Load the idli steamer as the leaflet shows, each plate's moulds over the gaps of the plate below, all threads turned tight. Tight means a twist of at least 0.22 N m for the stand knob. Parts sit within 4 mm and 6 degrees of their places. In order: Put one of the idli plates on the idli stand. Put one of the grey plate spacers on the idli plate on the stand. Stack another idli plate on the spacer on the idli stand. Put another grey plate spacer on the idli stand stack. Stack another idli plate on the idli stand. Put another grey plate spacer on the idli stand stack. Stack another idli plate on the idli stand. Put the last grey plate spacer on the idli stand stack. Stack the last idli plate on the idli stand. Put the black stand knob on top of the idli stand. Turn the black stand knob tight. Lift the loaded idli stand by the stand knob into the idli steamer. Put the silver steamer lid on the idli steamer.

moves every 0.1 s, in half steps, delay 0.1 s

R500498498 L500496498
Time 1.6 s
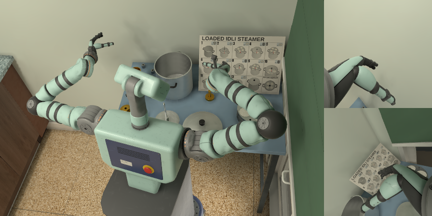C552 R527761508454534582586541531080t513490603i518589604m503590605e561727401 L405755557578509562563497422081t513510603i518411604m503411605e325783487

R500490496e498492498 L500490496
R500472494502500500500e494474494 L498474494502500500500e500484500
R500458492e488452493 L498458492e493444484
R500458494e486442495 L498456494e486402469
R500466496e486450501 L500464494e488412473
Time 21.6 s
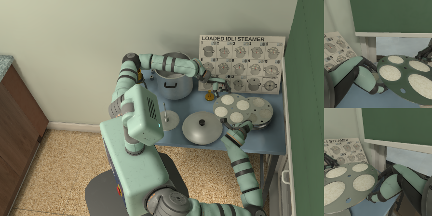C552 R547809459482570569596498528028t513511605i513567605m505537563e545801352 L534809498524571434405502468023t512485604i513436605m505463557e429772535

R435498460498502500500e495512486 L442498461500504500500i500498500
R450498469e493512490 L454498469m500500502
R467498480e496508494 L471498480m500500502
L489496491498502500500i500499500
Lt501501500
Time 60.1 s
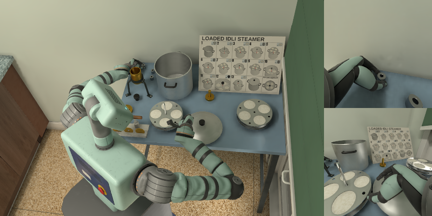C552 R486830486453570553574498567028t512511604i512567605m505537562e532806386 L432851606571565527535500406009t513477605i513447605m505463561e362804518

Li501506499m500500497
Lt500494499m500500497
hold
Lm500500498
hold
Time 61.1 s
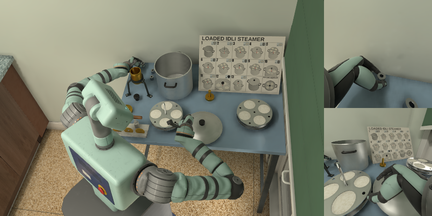C552 R486830486453570553574498567028t512511604i512567605m505537562e532806386 L432843604572565526534500406008t513476605i513447606m505463557e358799519

L512422461500524500500
L515412451500528500500
L517406447500530500500
L519406445500532500500e470412506
L520410441500534500500e476410503
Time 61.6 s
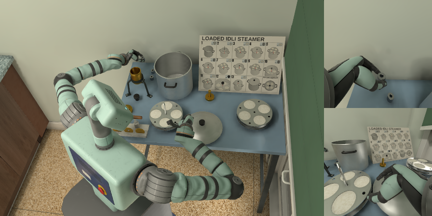C552 R486830486453570553574498567028t512511604i512567605m505537562e532806386 L437821592576565507509500400008t513476605i513447606m505463557e347780521

L520416437500534500500e482418499
L526428426500534498500e482432493
L529438416500536498500
L531454408498536500500
L534466404500534500500
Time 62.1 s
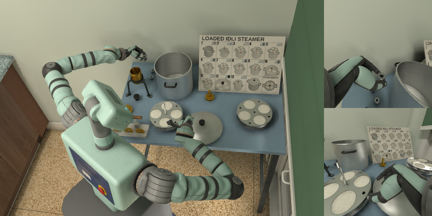C552 R486830486453570553574498567028t512511604i512567605m505537562e532807386 L444804571574565483477500403008t513476605i513447606m505463557e342762519

L536480402500534500500t501494498m500500499
L536490400500534500500
L536494398500532500500
L538498398498532500500
L538502398498532498500
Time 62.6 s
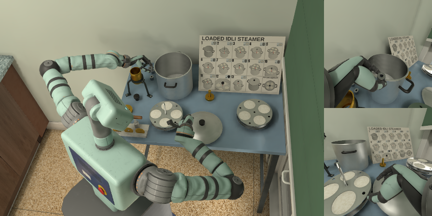C552 R486830486453570553574498567028t512511604i512567605m505537562e532806386 L453802544565565462450500414008t513476604i513447606m505463556e342761519

L538506398500532498500
L536514400500532500500
L536522402500532500500
L534526406500530500500
L531528414500528500500
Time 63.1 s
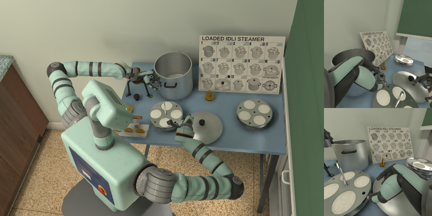C552 R486830486453570553574498567028t512511604i512567605m505537562e532806386 L462807517552565445427500432008t513476604i513447606m505463556e349769523

L524524432500522500500
L517516451500516500500
L508506473
L501498490
L500496496
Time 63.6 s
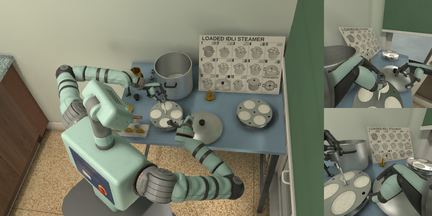C552 R486830486453570553574498567028t512511604i512567605m505537562e532806386 L466811506545565439419500441008t513476604i513447606m505463556e354775524

hold
L500498498
L500504498498500500500
L502510498498500502500
L502514498
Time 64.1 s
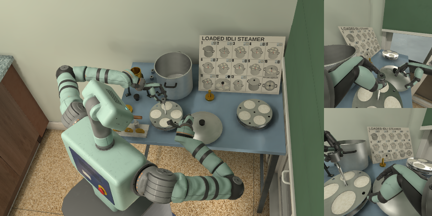C552 R486830486453570553574498567028t512511604i512567605m505537562e532806386 L466813506544565438419499441008t513476604i513447606m505463556e354776525

L500516498t502494499
L498524496
L500534496
L500546498
L500558498
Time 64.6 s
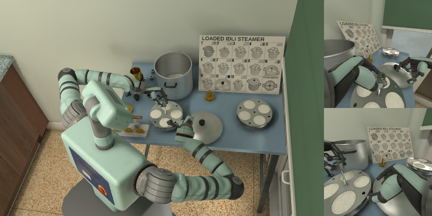C552 R486830486453570553574498567028t512511604i512567605m505537562e532806386 L466822506544565438419499441008t514476604i513447606m505463556e355782524

L500560498
L500554496
L500538496
L500524498t500495499i500504499
L500512498t500498500i500501500
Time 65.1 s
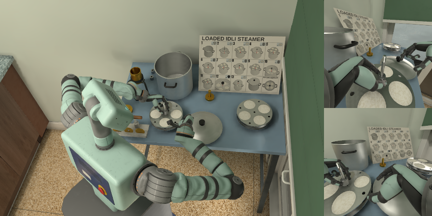C552 R486830486453570553574498567028t512511604i512567605m505537562e532806386 L466835506544565438419499441008t514476604i513447606m505463556e356790522

Lt500501500i500499500
Lt500501500i500499500
Lt500502500i500498500
Lt500502500i500497500
Lt500505500i500493500m500500501
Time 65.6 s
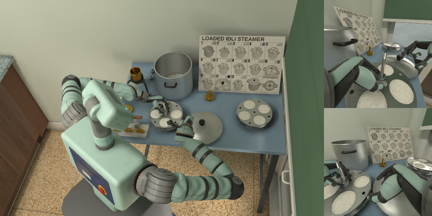C552 R486830486453570553574498567028t512511604i512567605m505537562e532806386 L466836506544565438419499441012t514478605i513444606m505463556e356790522

Lt500506500i500492500m500501503
Lt499505500m500500505
Lm500500505
hold
hold
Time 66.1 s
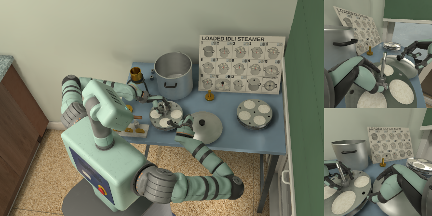C552 R486830486453570553574498567028t512511604i512567605m505537562e532806386 L466836506544565438419499441022t513484605i513436606m505464561e356790522

hold
hold
R500474502 L492484504
R500450506500502500500e509474519 L487470513
R502430508500506500500e512462529 L487458515
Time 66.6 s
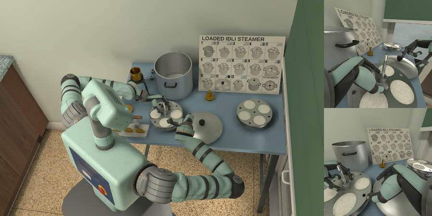C552 R486825487453570554574498567028t512511604i512567605m505537562e533804388 L465833508544565438419499441022t513484605i513436606m505464562e355787523

R503420510500508500500e512458533 L487448515t499502500i499499500
R502430508 L487434517502498500500
R500448506500502500500 L487422521504496502500
R500470502500502500500 L483420525504494502500t500503500i500497500
L478428535506494502500t500503500
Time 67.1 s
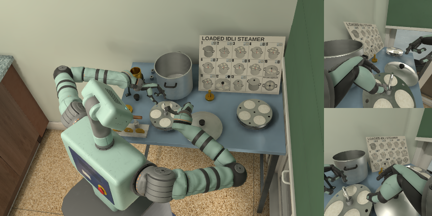C552 R487810489456571555577499563028t512511604i512567605m505537562e535796394 L461815514546567441421500439025t512486605i512435606m505464562e350772523

L471452550506494502500
L467480558506492502500
L471494550504494502500
L480496535
L489498519502498500500
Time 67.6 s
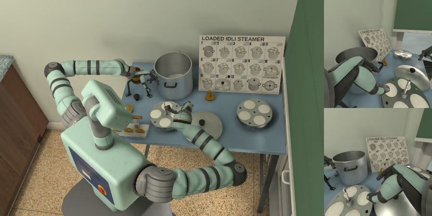C552 R487809489456571555577499563028t512511604i512567605m505537562e535796395 L454809528547570446424501435028t512489605i512433606m505464562e344766520

hold
hold
hold
B501499496
B504495484
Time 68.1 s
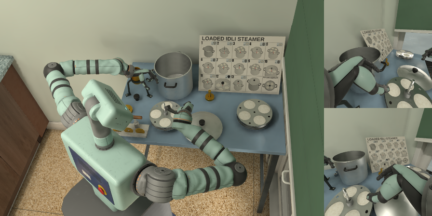C552 R487809489456571556578499563028t512511604i512567605m505537562e535796394 L454809529548570447424502435028t512489605i512433606m505464562e345765520

B508490469
B511485454
L508496496500500502500 B514481443
L506496494 B516479436
B516478434
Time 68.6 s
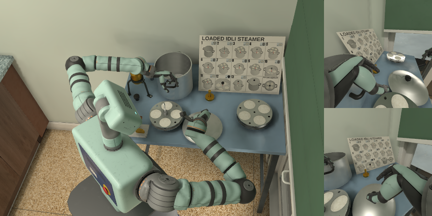C552 R513810473467571563588499548028t512511604i512567605m505537562e542795370 L487810518537570439414501449028t512489605i512433606m505464562e378765530

B515479435
B514482442
B511485453
B508489468
B504495484
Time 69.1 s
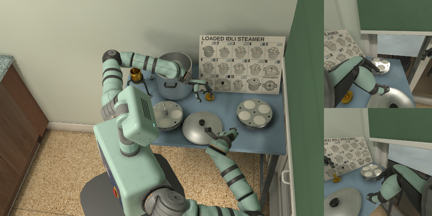C552 R536810450480570568595499530028t512511604i512567605m505537562e545796344 L520809499524571433405501467028t512489605i512433606m505464562e415765532

hold
hold
hold
hold
hold
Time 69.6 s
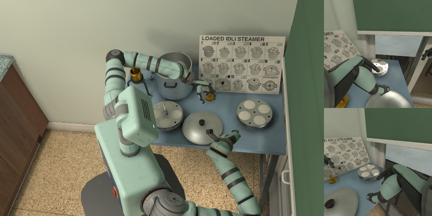C552 R536809450480571568596499529028t512511604i512567605m505537562e545796343 L520809499524570433405502468028t512489605i512433606m505464562e416765532

hold
hold
hold
hold
R514506507 L519496509
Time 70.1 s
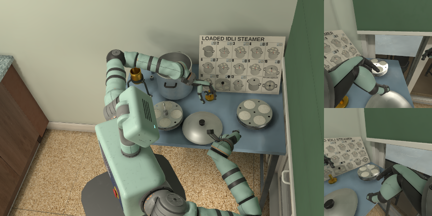C552 R536809449480571568596499529028t512511604i512567605m505537562e545796343 L520809498524570433405502468028t512489605i512433606m505464562e416765532

R535518518 L543496521
R554528527500498500500 L566498534500498500500
R566534534 L581498545
R572538538 L587496549
R575538540502498500500e502496530 L587498549502496500500
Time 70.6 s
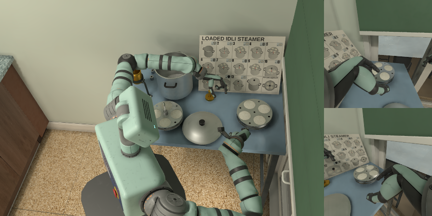C552 R551818458479571568595499530028t512511604i512567605m505537562e544797347 L539810509524570433405501468028t512489605i512433606m505464562e432776532

R575538540 L587510549
R577538539500498498500 L583528545
R577542539 L570552538502496498500
R575538540 L558570533
R571538540502498500500 L546580525502496500500
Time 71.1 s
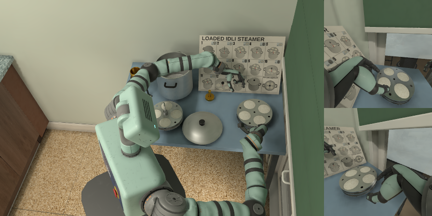C552 R572830470478571567595499532028t512511604i512567605m505537562e544795360 L560821521525570433406501466028t512489605i512433606m505464562e456787524

R564534536 L537580520
R552524527500500498500 L527566514
R535514516e493480551 L516544507
R516504507 L508520502
R504498500 L500504498502498500500
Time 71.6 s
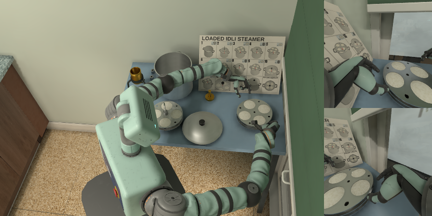C552 R585837477477571567594499534028t512511604i512567605m505537562e543792372 L567837525526570433406501465028t512489605i512433606m505464562e469793514

L496496496502498500500
hold
hold
L498496496
hold
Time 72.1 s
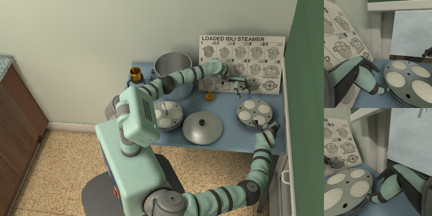C552 R585837477478571567594498533028t512511604i512567605m505537562e543791373 L567837525526571434407501464028t512489605i512433606m505464562e470793513

R496496496
hold
R496496494
hold
hold
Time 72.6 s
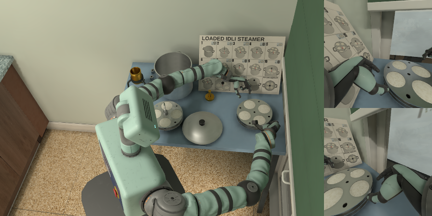C552 R585837477478571567594498533028t512511604i512567605m505537562e543791373 L567837525526571434407501464028t512489605i512433606m505464562e470793513

R496496498
R494502500 L498500492
R492512504 L499510488
R494520506 L499518486
R494524504 L499522488
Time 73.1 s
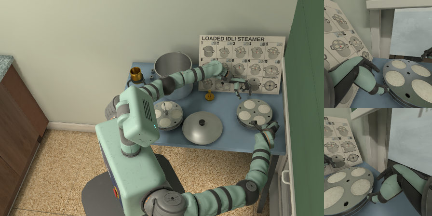C552 R584840478477571567594499533028t512511604i512567605m505537562e541793375 L568840524526571434407501464028t512489605i512433606m505464562e471795511

R494522504 L499522490
R496516502 L499516488
R494508502 L497508488
R492502504 L497502488
R492498504 L499498488
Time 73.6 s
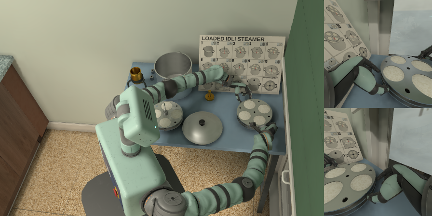C552 R584845480478571567594499533028t512511604i512567605m505537562e539795379 L568845522526571434407501464028t512489605i512433606m505464562e473796509

R492496504 L499496488
R494496504t501500500 L499494488
R494496504 L499494488
hold
Lt502499500
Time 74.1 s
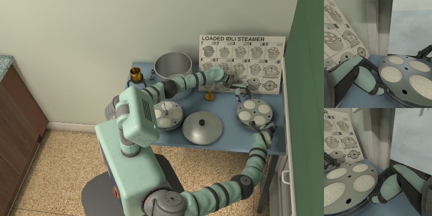C552 R583845481478571567594499533028t511511604i512567605m505537562e538794381 L569844521526571434407501464029t511489605i512433606m505464562e472797509

R494498500502500500500t503500500
Lt503499500i501500499
hold
R494492500t503501501i501500501 L500492492
R494482500 L500482492t503499500
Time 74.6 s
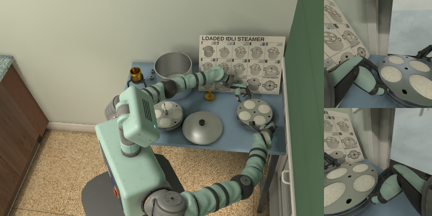C552 R583845482477571567594498533029t512511604i512568605m505537562e538794381 L569844520526571434407501464029t512489604i513433605m505464562e472797509

R492470498 L496470494502498498500
R490462495500498500500 L490460493502496498500
R488452493500496500500 L483450489500496500500e464480536
R483438491500494500500 L477438487500494500500i500500501
R481426489500490500500t500501500e523460477 L471426484500492500500
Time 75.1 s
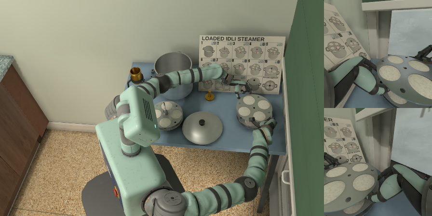C552 R581834481476571566593499536028t514511605i513568606m505537562e542790376 L566834519529571436408502461028t513489604i513432605m505464562e462792519

R481420489502488500500e523454479 L467420482500490500500
R477418489502490500500i500500499e521456479 L465416480498490500500i500501500
R473420486500488500500t500500499 L459420476498490500500
R463432482500488500500i500499499 L448430473500490500500
R448450475500488500500 L434448466500488500500
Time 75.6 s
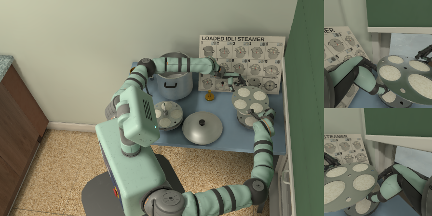C552 R575814478469571564589498545028t513511604i513568605m505537562e548779367 L556814514536571439413502451028t514489604i513432606m505464562e445776530

R438468470500488500500 L423466461500488500500t500499500
R432484468500488502500t499500500 L417484457498490500500t500499500
R430494468500488502500 L417494457498492500500t499500500
R434498470500488500500i501500501 L423498459500492500500
R444500473500490500500 L436498466500492500500
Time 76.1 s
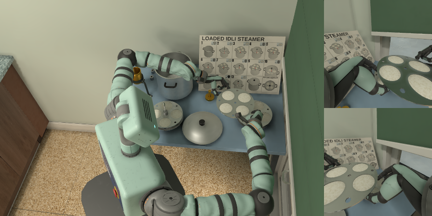C552 R557810470463571560584498554028t512511604i513567605m505537562e550779357 L534810504542571443418502442028t512489604i513432605m505464562e425766533

R457500479500494502500 L450496473t501500500
R471498488500496502500 L469498482500498502500
L487498491
R498498496500498500500
Ri499500500
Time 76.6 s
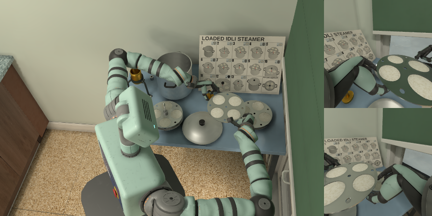C552 R551810468461571559582498557028t512511604i513568606m505537562e550780354 L527810501543571444420502440028t512489604i513432605m505464562e420764533

hold
hold
hold
R498496498i501500500
Rt501500501 Lt502500500 B499501500
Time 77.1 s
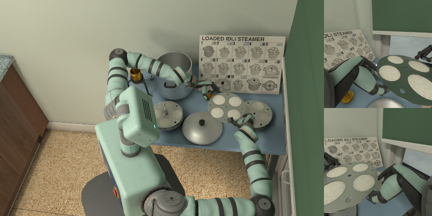C552 R551810468460571559582498557028t512511604i512568606m505537562e550780354 L527810501543571444420502440028t512489604i513432605m505464562e420764533

Li500500499 B497502501
B496503502
Rt501500500i501499500 B495503502
B494504502
B493505502
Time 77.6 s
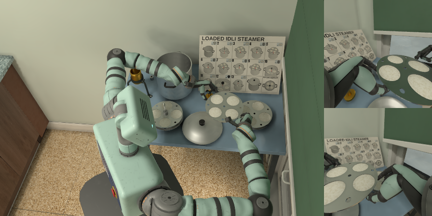C552 R548810469460571558582498558028t512511605i513568606m505537562e547780355 L523810502543571444420502440028t513489604i513433605m505464562e416764533

Li500500501 B493506502
B492506503
Ri500499499 B492506503
B492506503
Lt501500501 B492506503
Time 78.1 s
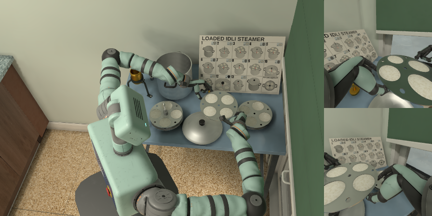C552 R541810471459571558581498559028t513511605i513567605m505537562e542780357 L517810504544571445421502439029t513489604i512432605m505464562e409764534

B493505503
Rt501500499 B493505502
Lt501499500 B494504502
Ri500500501 B495503502
B496503502
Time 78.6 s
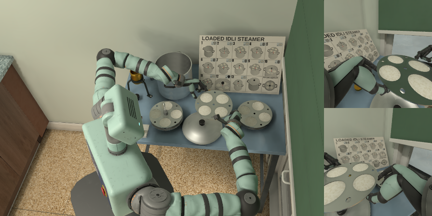C552 R536810473459571558580498559028t513511604i513567605m505537562e538780359 L512810505545571445421502438029t513489605i512432605m505464562e404764535

hold
B499501500
Lt501499499
Rt501499501 B499501500
Li501501500 B497502501
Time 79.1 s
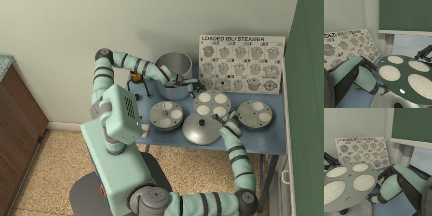C552 R536810473459571558580498559029t513511604i512568605m505537562e537780359 L511810506544571445421502438028t513489604i512432605m505464562e403764535

Rt501500501i501500500 B496503502
B495504502
B494504502
Lt500500501 B493505502
B493506503
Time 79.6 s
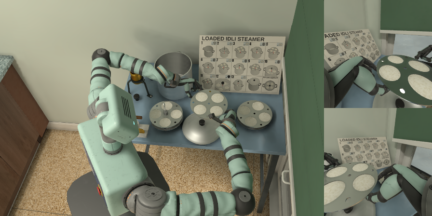C552 R531810475458571557580498560029t513511605i513568605m505537562e534780361 L506810507545571446422502437028t513489604i513433605m505464562e398764535

Rt500501500 B492506503
B492506503
Lt501499500 B492506503
Ri500499500 Li500500499 B492505503
Lt501499499 B492505502
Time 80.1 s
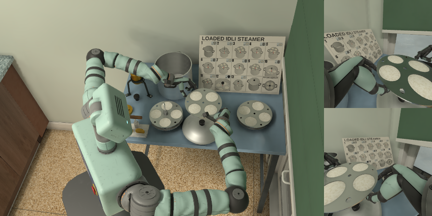C552 R525810477458571557579498561028t513511605i513568605m505537562e529780363 L499810509546571446423502437028t512489605i513433605m505464562e391764536

Rt500500499 L500496496 B493505502
B494504502
Li500500501 B496503502
Rt501500500 Li499500501 B497503502
B497502501
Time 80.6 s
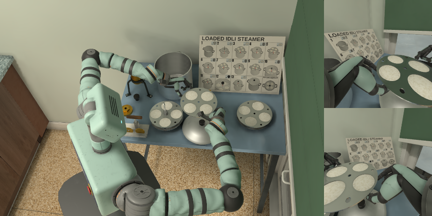C552 R521810479457571556579498562028t512511604i513567605m505537562e526780365 L495810510546571447423502436028t513488604i513432605m505464562e386764536

hold
hold
Lt501500501 B499501501
Rt500500501 B497502501
B496503501
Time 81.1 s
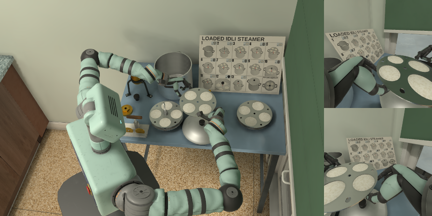C552 R520810479457571556579499562028t513511604i513567605m505537562e525780365 L494810510546571447423502436028t512489605i512432605m505464562e385764536

Lt501500500i501501500 B495504502
B494505502
Li501500500 B493505502
Rt500500499 B493505503
B492506503
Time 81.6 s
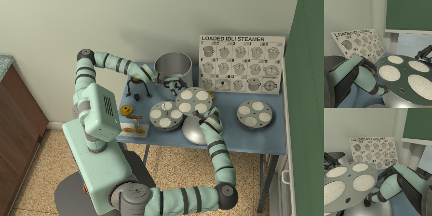C552 R515810480457571556578498562028t512511605i513567605m505537562e521780367 L489810512547571447424502435029t512489605i513433605m505464562e379764537

B492506503
B492506503
Ri500500499 B492506503
B493506503
Rt501501500 Lt502499500 B493505502
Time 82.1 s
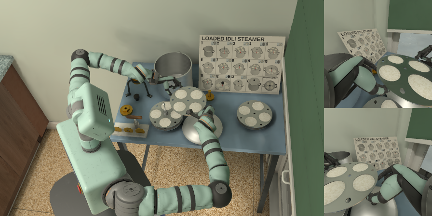C552 R508810483456571556577498563028t512511604i513567605m505537562e516780369 L482810514547571448425502434029t512489605i513433605m505464562e373764537

B494504502
B495503502
Ri501500501 B496503502
B497502501
B498501500
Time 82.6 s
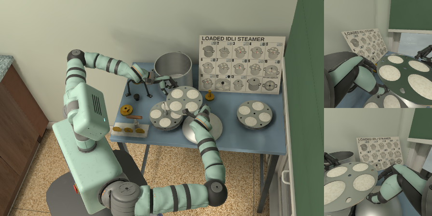C552 R505810483456571555577498564028t513511604i513568605m505537562e513780370 L478810515548571448425502434028t513489605i513432605m505464562e369764538

Lt501499500
B499501501
Rt501500501 Li499500500 B498502501
Ri500499500 B497503501
B495503502
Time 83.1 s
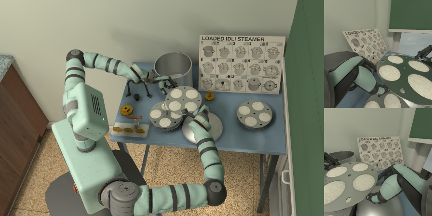C552 R503810484456571555577498564028t513511605i513568605m505537562e512780370 L477810515548571448425502434028t513489605i512432605m505464562e367764538

Lt500499500 B494504502
Li501500500 B494505502
B493506502
Lt501500500 B492506503
B492506503
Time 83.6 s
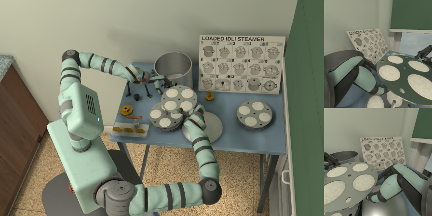C552 R498810486455571555576498565028t513511605i513568605m505537562e507780372 L471810516548571448426502433028t512488605i513432605m505464562e361764538

Rt500500499 Li500501500 B492506503
B492505503
B492505503
Lt501500500 B493505503
B494505502
